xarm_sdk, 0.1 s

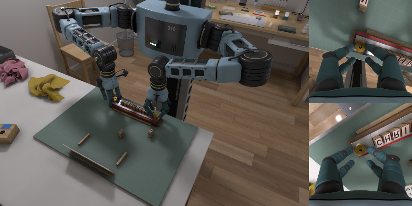R 377 -125 56, 0 0 -100, 45 89 0, 31, tips 18 -24 131, 19 24 131, -19 23 131, -19 -23 131. L 345 90 54, 0 0 -100, 30 -96 0, 24, tips 18 20 131, 19 -20 131, -19 -20 131, -19 20 131. Base. Camera 915 352 659, -67 -32 -66, -46 89 4
right.set_servo_cartesian([377.1, -125.0, 55.5, -179.8, -0.1, 153.2])
right.set_gripper_position(239)
right.move_thumb(18.3, -23.9, 131.1)
right.move_index(18.6, 23.7, 131.3)
right.move_middle(-18.6, 23.0, 131.1)
right.move_ring(-18.6, -23.4, 131.0)
left.set_servo_cartesian([345.4, 89.6, 54.1, 180.0, 0.2, 17.2])
left.set_gripper_position(183)
left.move_thumb(18.4, 19.9, 130.8)
left.move_index(18.6, -20.3, 130.9)
left.move_middle(-18.6, -19.8, 130.6)
left.move_ring(-18.6, 19.9, 130.6)
base.move(0.0, 0.0, 0.0)

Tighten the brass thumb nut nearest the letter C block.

right.set_servo_cartesian([379.1, -113.0, 55.5, -179.9, -0.1, 191.7])
right.set_gripper_position(224)
right.move_thumb(18.3, -21.4, 131.1)
right.move_index(18.6, 21.0, 131.2)
right.move_middle(-18.6, 20.7, 131.1)
right.move_ring(-18.6, -21.1, 131.0)
left.set_servo_cartesian([346.1, 86.5, 52.7, 180.0, 0.2, 27.2])
left.set_gripper_position(128)
left.move_thumb(18.4, 16.0, 130.3)
left.move_index(18.6, -14.9, 129.9)
left.move_middle(-18.6, -14.9, 129.6)
left.move_ring(-18.6, 15.0, 129.6)
base.move(0.0, -0.1, 0.0)
